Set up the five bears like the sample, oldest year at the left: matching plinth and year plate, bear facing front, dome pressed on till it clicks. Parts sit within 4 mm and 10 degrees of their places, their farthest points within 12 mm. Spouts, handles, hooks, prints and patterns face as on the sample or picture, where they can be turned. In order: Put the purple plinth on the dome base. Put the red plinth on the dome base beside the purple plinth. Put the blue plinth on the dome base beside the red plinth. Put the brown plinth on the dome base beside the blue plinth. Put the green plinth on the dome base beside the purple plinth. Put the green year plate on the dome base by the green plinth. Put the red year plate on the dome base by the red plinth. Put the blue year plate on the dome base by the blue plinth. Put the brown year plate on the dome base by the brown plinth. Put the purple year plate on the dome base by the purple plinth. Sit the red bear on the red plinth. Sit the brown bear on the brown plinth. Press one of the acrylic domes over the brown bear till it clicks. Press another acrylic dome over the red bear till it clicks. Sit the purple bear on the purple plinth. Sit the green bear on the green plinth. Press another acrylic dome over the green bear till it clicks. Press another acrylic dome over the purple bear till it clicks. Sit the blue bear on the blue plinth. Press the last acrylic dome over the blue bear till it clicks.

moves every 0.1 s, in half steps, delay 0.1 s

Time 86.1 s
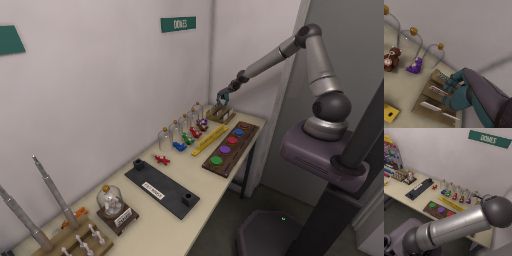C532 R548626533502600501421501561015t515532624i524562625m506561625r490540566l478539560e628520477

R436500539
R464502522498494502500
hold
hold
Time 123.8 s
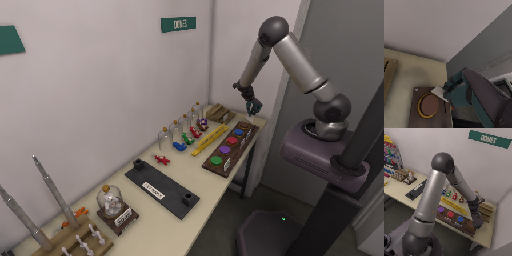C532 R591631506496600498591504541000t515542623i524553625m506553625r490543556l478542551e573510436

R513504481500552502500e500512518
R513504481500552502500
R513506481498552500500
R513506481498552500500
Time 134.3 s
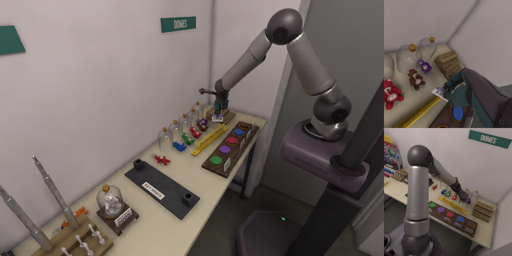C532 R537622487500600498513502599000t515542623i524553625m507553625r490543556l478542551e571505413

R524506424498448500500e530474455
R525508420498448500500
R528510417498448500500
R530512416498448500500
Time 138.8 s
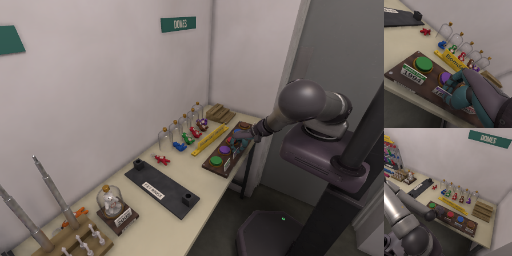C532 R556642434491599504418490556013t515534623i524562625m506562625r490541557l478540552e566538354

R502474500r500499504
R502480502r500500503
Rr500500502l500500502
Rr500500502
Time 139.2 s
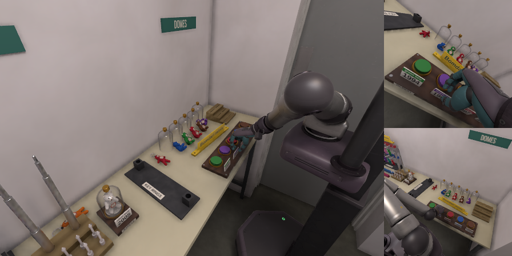C532 R556639434491599504418490556015t515531624i524562625m506562625r490540562l479539556e568535354

Rr500500502l500500502
Rr500500502
Rr500500502l501500502
Rt500499500i500502501m500499500
Rt500490502i499513503m499492494
Rt500475502i497528502m499482476
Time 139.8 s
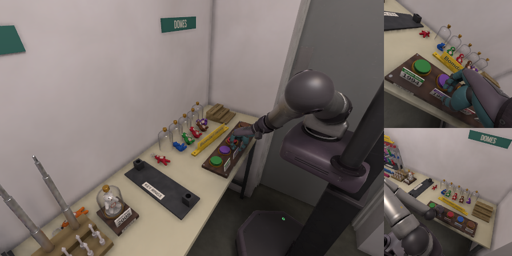C532 R556639434491599504418490556016t515531624i524563626m506561625r490540565l479539559e568534354

Rt500463500i493536499m499484461
Rt500466497i494531496m501492463r500500501
Ri494517496m501500475
Rm501500488
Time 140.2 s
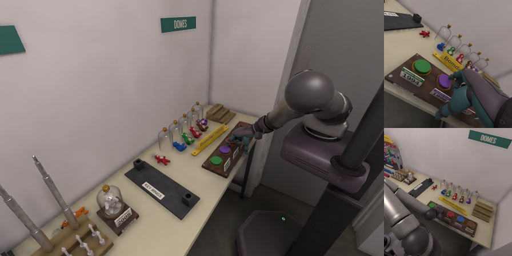C532 R556639434491599504418490556065t515493625i518603625m506544583r490540566l479539559e568534354

Rm500499494
hold
R497492505500502500500t501511501i500489501
R486482513500506500500t501516502
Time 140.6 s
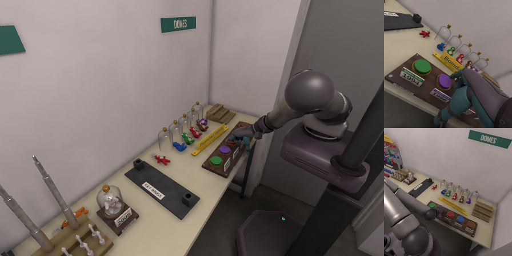C532 R556639434491599504418490556071t515488623i515605624m506543575r490540566l479539560e568534354

R465472527498516500500t500515501i500486501
R438466549498528500500t500512500i500487500e520426541
R415464566496538501500t500511499i500487500e516422558
R402464579496546501500t500512500i500488500e508428570
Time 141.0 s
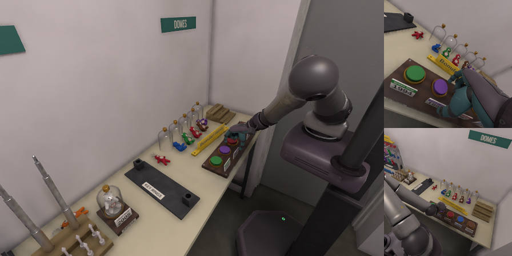C532 R549635438491600504423491563043t515507625i515586625m506543575r490540566l479539560e570527358

R396468584496550501500t500501500i500497500e498436582
R399472585496552501500t500505500i500495500m500500499r500500499l500500499e489448588
R402476583496552501500t500502500i500495500r500500499l500500501
R408480580496552501500i500495500r500500501l500500501
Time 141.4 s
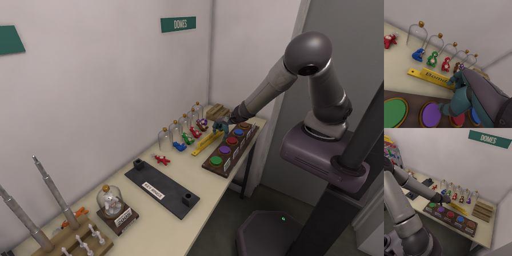C532 R531630453492600503446493584030t515515624i515577625m506543574r490540566l479539559e569514374

R413482574496550501500t500504500r500500501l500500501
R420484571496550503500t500502500i500498500
R427486565496550503500t500509499i500491499m500500499r500500498l500500498
R435490562496552503500t500503500i500497500m500500501r500500499l500500499
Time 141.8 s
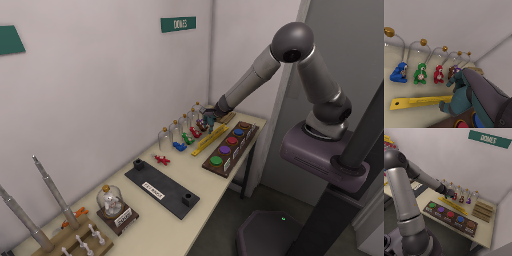C532 R519628463492600503468495594026t515518624i515574625m506543574r490540566l479539560e566512385

R442492556496552503500t500501500i500502500
R449494553497552505500r500500501
R457496549497550505500e465536542
R462500546497550505500
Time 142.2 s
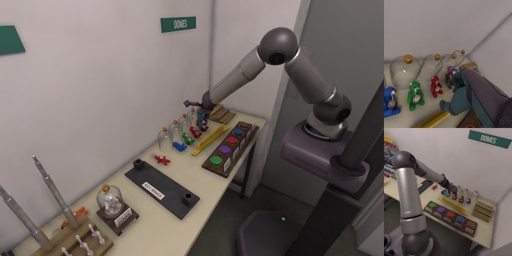C532 R508627473492600504499496600023t515520624i515574625m506543574r490540566l478539559e560517395

R468502543497552505500
R473506540497552505500
R476514535497552505500
R480522535499550504500
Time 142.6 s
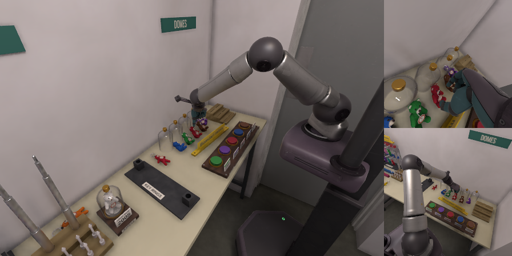C532 R503627479490599504524498597024t515520624i515574625m506543575r490540566l478539559e556522400

R485532529499544504500
R490538522499534504500
R496534513498522502500
R499522506
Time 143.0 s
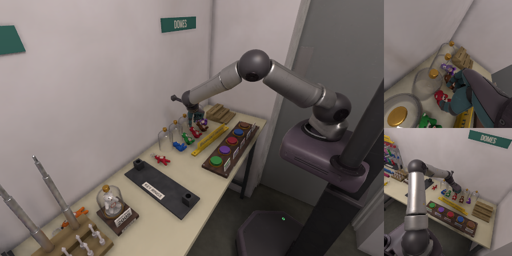C532 R500633484490599506547500588024t515520624i515574625m506543575r490540566l478539559e549533405

hold
hold
hold
hold
R504508501
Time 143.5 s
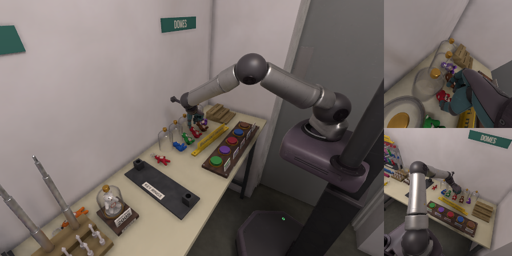C532 R500635484490599506549500587024t515520624i515574625m506543575r490540566l478539559e549534406

R503520504
R503528504502500502500
R501530504
R500528502
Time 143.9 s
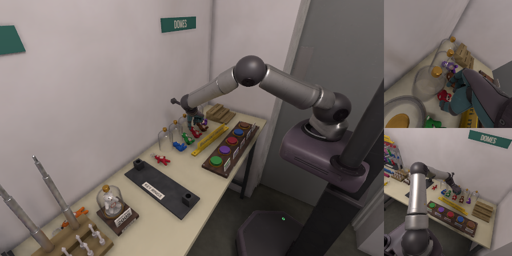C532 R500639485489599506549500587024t515520624i515574625m506543575r490540566l478539559e548537406

R500524500
R502516500
R502508500
hold
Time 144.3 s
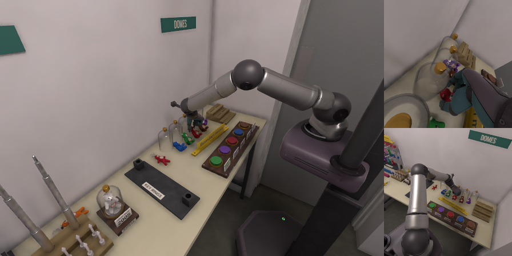C532 R500642485489599507549499587024t515520624i515574625m506543575r490540566l478539559e547539406

hold
hold
Rt500505500i500489500
hold
Rt500505500i500495500
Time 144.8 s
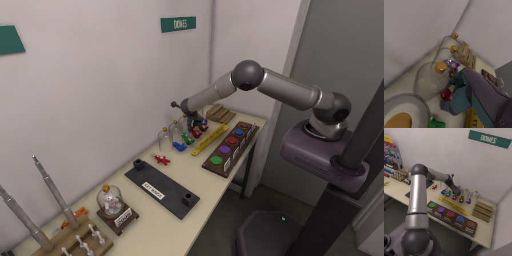C532 R500642485489599507549499587019t515522624i515569626m506543574r490540566l478539559e547539406

Rt500504500i500497500
Rt500504500
Rt500504500
Rt500501500i500498500
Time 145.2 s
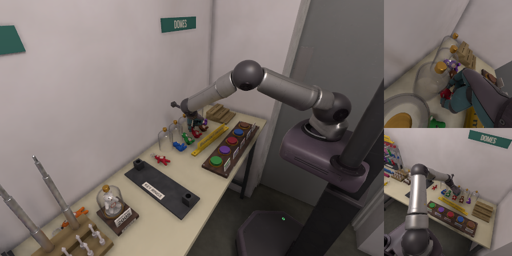C532 R500642485489599507549499587012t515527624i516565626m506543574r490540566l478539559e547539406

Rt500501500i500497500m500500499r500500499
R506496499i500497499m500500498l501500499
R509494496t500502499i500497499
R520488490r500500499
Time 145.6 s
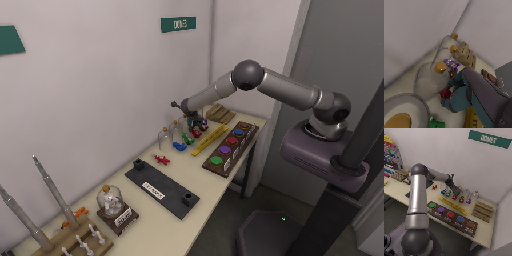C532 R500642485489599507549500587010t515527624i516562625m506543573r490540565l479539559e547539406

R531484482
R540474478t500502500
R542466475
R538452478
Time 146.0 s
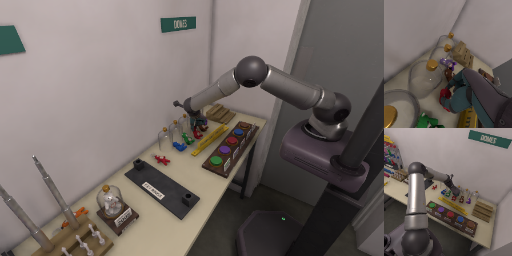C532 R504639482489599507549499587009t515528624i516562625m506543573r490540565l479539558e548536403

R530438486
R529424490500500498500
R538414495497502495500
R554414493496502493500
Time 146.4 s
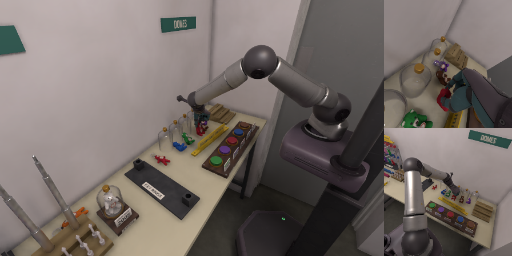C532 R509630480489599507549499587009t515529624i516562625m506543573r490540565l479539558e553527400

R574422493496504491500
R590440492498504488500
R600462492497504486500
R596484489497504486500
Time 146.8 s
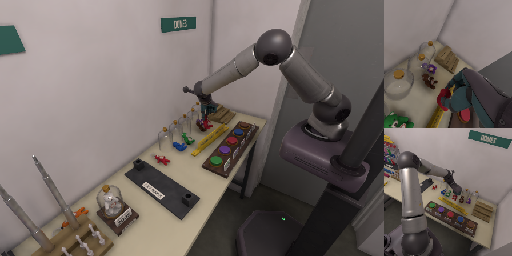C532 R521618479495600505550498586009t515529624i516562625m506543573r490540565l479539558e560517398

R584500491498504488500
R564508493
R542512496499502494500
R524508499
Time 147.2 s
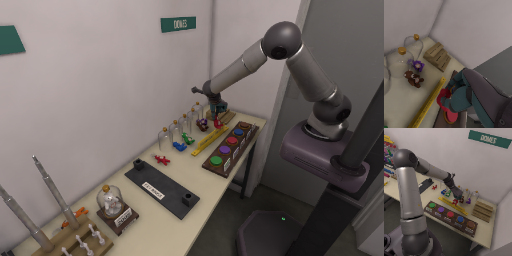C532 R533618477500600504552496586009t515529624i516562625m506543573r490540565l479539558e564512396

R512504500
hold
hold
hold
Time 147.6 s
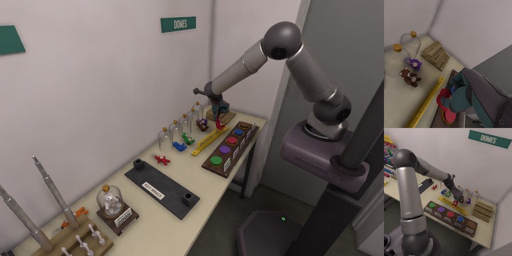C532 R535619477502600504552496585009t515529624i516562625m506543573r490540565l479539558e564512396

hold
R506496499500500502500
R511494496501500504500
R520492490504500509500
R531494482509498515500
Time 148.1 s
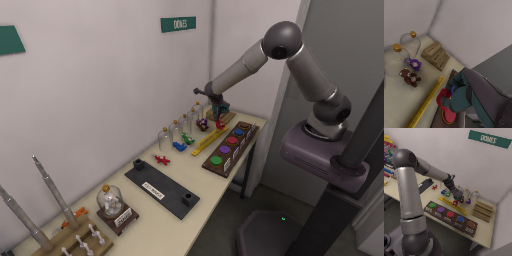C532 R535619477501600504552496585009t515529624i516562625m506543573r490540565l479539558e564512395

R546500473513498522500e532478455
R556508464515496526500e535484440
R566516460518496531500e530496425
R569524458519496533500
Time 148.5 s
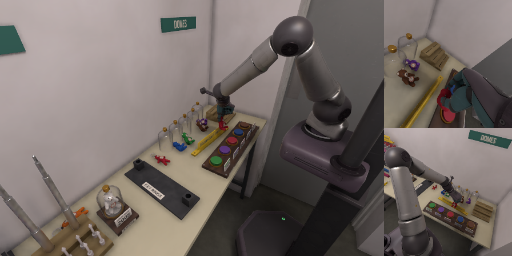C532 R541619474491599509551496586009t515529624i516562625m506543573r490540565l479539558e569509389

R569530458519496533500
R566532460518496531500
R556530466516496527500
R546526473513498522500
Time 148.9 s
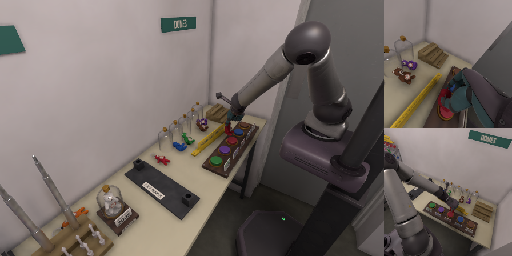C532 R550623468474595519550496587009t515529624i516562625m506543573r490540565l479539558e571512374

R531518482509498515500
R520514490506500509500
hold
hold
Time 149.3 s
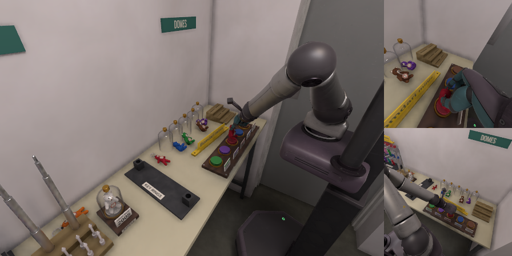C532 R555627464464590524549496587009t515529624i516562625m506543573r490540565l479539558e570521363

hold
hold
R504506501500500502500
R506512501501498504500
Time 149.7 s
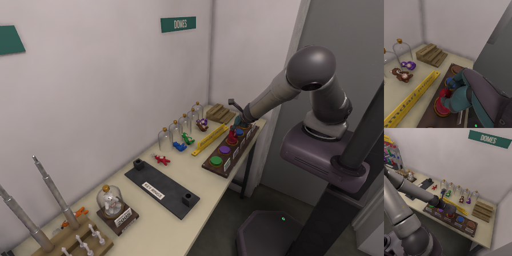C532 R556627464463590525549496587009t515529624i516562625m506543573r490540565l479539558e570522362

R506518501
R504518499
R504516497
R504514497
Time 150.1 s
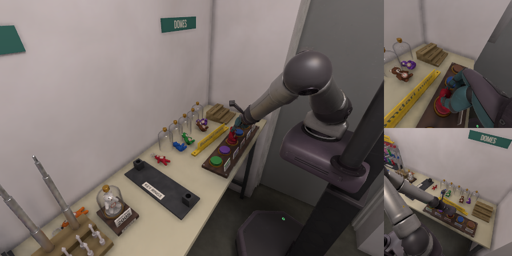C532 R556629464462589525549496587009t515529624i516562625m506543573r490540565l479539558e568526362

hold
hold
hold
hold
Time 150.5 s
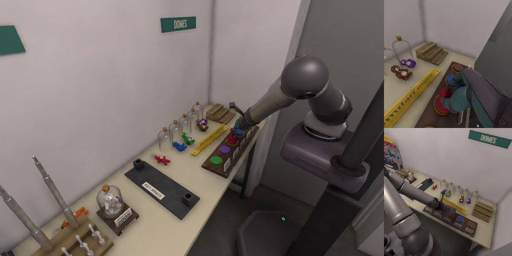C532 R556631464462589525549497587009t515529624i516562625m506543573r490540565l479539558e567527361

R502498500t499500500i500499500
Rt500496500i500505500
R502496500t500492500i500510500m500500501r500500501l500500501
R502492500t500492500i499511500m500500502
R502478502
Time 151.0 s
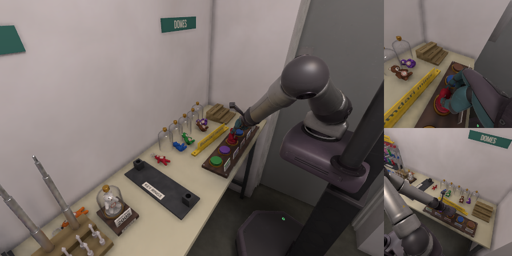C532 R556631463462589525549497587015t515525624i516566625m506543573r490540565l479539558e567527361

R497466505r500500501
R472462524497502495500i500501500
R442468548494502489500
R413482574489504486500
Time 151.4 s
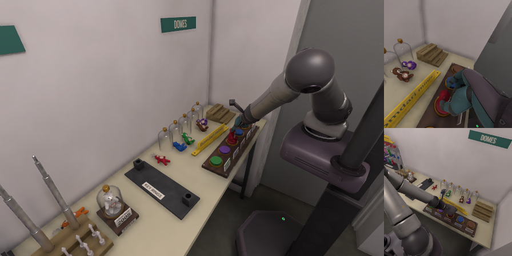C532 R555627464462589525549496587024t515520624i515574625m506543575r490540566l479539559e569523363

R395496588486502482500e461464640
R388508594486502480500e454484648
R387516596486502480500
R386520594486504480500
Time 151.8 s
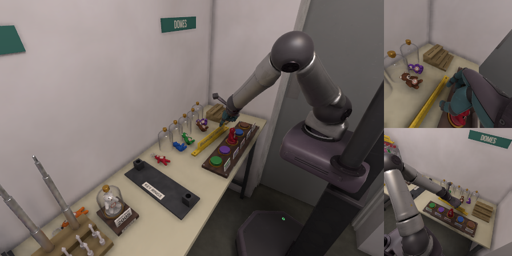C532 R541626476471594519550498587024t515520624i515574625m506543575r490540566l479539559e564516382

R388524594486504482500
R392526591486502482500
R397528586487502484500
R416528570487502486500
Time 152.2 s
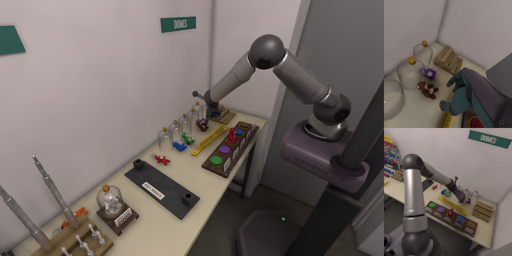C532 R523630491482598512551498586024t515520624i515574625m506543575r490540566l479539559e556522404

R438526549
R467516527495500495500
R486508513
R497500505
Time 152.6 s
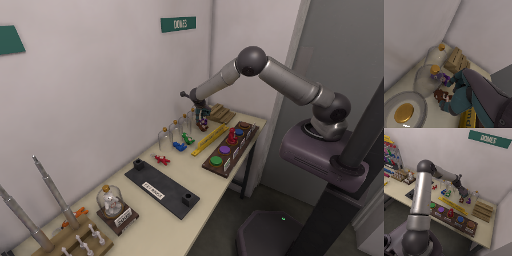C532 R511635500489599507552500585024t515520624i515574625m506543575r490540566l479539559e551531416

hold
hold
hold
R502510502
R500522502
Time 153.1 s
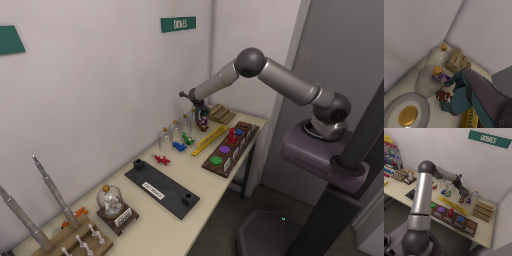C532 R511635501490599507552500585024t515520624i515574625m506543575r490540566l479539559e551532417

R500530502
R498532502
R500530502
R500526502
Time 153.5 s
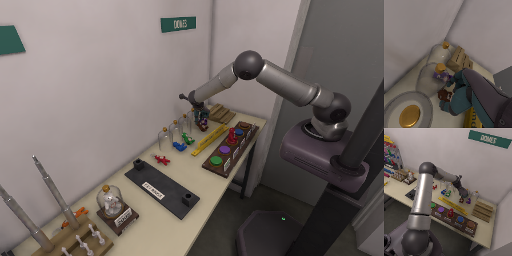C532 R510639501489599507552500585024t515520624i515574625m506543575r490540566l479539559e550535418

R502518502
hold
R502502500
hold
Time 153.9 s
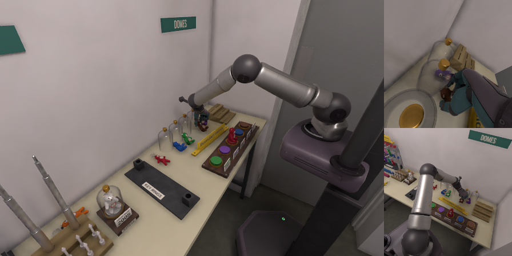C532 R510643501490599507552500585024t515520624i515574625m506543575r490540566l479539559e549538419

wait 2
Rt500506500i500494500
Rt500502500i500499500m500500499
Rt500502500i500499500r500500499
Rt500504500i500495500m500501500r500501500
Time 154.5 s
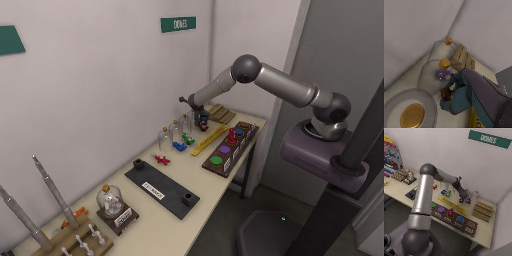C532 R510643501489599507552500585019t515523624i515571625m506543574r490540566l479539559e548538418

Ri500495500r500501500
Rt500504500i500495500r500500501
Rt500504500i500495500
Rt500501500i500498500r500500499
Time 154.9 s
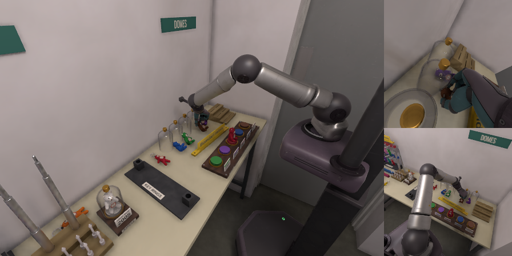C532 R510643501489599507552500585014t515526624i515567625m506544574r490541566l479539559e548538418

R504498499t500501500i500498500m500500499l500500499
R508496498t500502499i500498499r500500498
R515492495m500500498
R528484488t500502500
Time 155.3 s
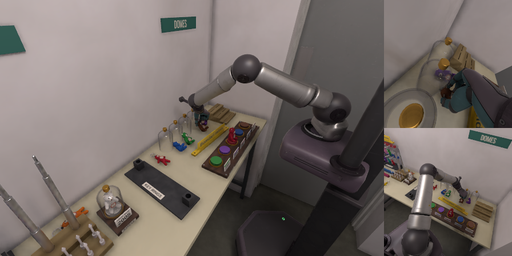C532 R510642501489599507552500585011t515528624i516565625m506544573r490540565l479539558e549537418

R540478484
R545470481
R545460481
R540448488
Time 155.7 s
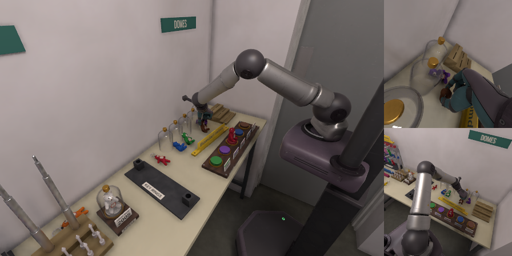C532 R516639499489599507552500586011t515528625i516564625m506544572r490540565l479539558e550533416

R538438498498502500500
R545428511e538438509
R558426523496504501500
R576428536494504499500
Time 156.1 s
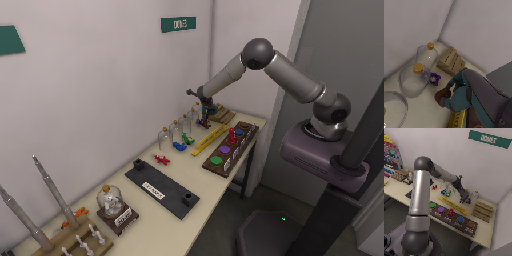C532 R522630499489599506553501585011t515528625i516564625m506544572r490540565l479539558e555524414

R592438543494504499500
R604450551494506499500
R609462554494506499500
R611476555492506502500
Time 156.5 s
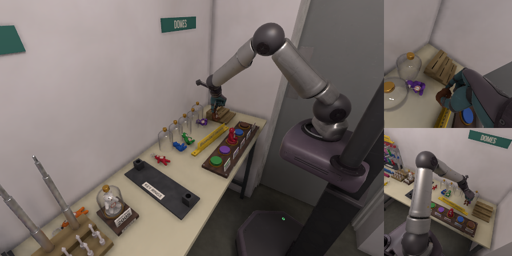C532 R536620505489599503555503584011t515528625i516564625m506544572r490540565l479539558e563514418

R613488555492506502500
R609504554494506501500
R599518548494506499500
R579530537
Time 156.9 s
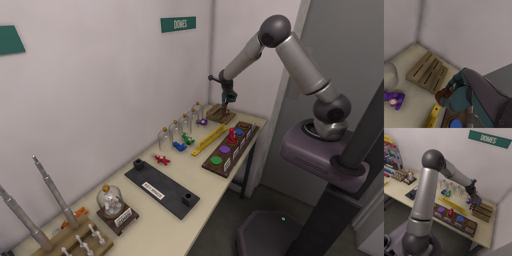C532 R553619514489599499557507582011t515528625i516564625m506544572r490540565l479539558e570509426

R558536527
R538534517498502500500
R522526510
hold
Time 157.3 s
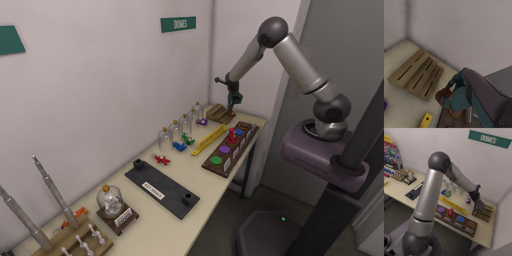C532 R562624518489599498559508581011t515528625i516564625m506544572r490540565l479539558e571510432

hold
hold
R502500500
hold
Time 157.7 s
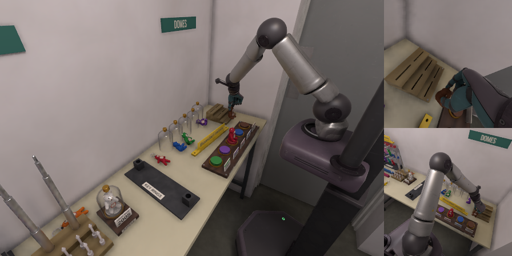C532 R562625519489599497559508580011t515528625i516564625m506544572r490540565l479539558e570511433

hold
R505496497
R513492493500500502500
R526488485503500504500
R540486476505500505500
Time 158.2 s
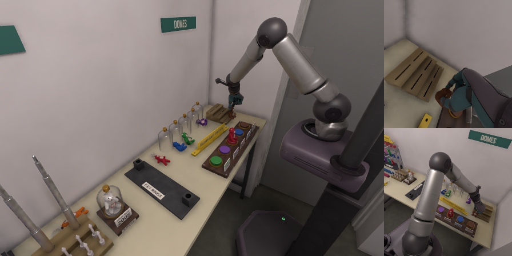C532 R563625518489599498559509580011t515528625i516564625m506544572r490540565l479539558e571511433

R554490465505498507500
R565498458506498509500
R571508455506498511500
R571514455506498511500
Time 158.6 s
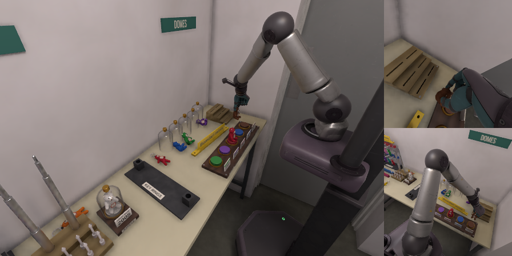C532 R571624513485599501558508581011t515528625i516564625m506544572r490540565l479539558e573507429

R565518458506500509500
R554520465505500507500
R540522474
R527522482503500504500
